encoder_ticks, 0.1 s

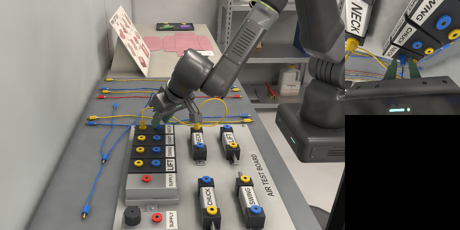R joints -28 44 98 -51 44 120, 586 102 87, 35 -42 -84, 78 62 1, 27. Torso joints 454. Base. Camera 571 898 524, -2 -88 -47, -100 2 0
1725,2549,3159,1471,2545,3411,27,454,0,0,2048

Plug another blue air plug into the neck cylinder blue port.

1710,2500,3109,1612,2599,3327,27,454,0,0,2048
